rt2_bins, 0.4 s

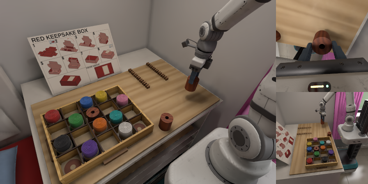R 386 -167 158, 0 0 -100, 32 -95 0, 53. Base. Camera 75 399 593, 58 -44 -68, -57 -82 5

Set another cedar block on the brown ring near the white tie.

0 123 203 128 129 129 148 155 128 128 128
